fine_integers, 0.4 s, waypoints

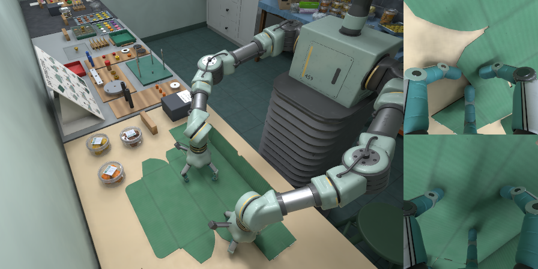R 593 -85 16, 0 0 -100, -100 7 0, 102, tips 0 -56 146, 53 29 145, -49 33 146. L 634 177 8, -1 -18 -98, -6 -98 18, 32, tips 0 23 133, 20 -14 134, -20 -14 133. Base. Camera 898 381 805, -39 -58 -72, -81 58 -2
59268,-8547,1622,-21406,22985,71,10172,0,-5632,14619,5343,2911,14533,-4939,3303,14557,63381,17668,767,29579,-836,-53,3167,0,2327,13280,1983,-1376,13354,-1981,-1372,13338,0,0,0

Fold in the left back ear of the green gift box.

58972,-8398,-316,-21544,23011,203,9963,0,-5664,14750,4834,2789,14726,-5130,2927,14688,63326,15565,3790,31449,-930,19,2948,0,2249,13196,2095,-829,13265,-2076,-854,13328,0,0,5
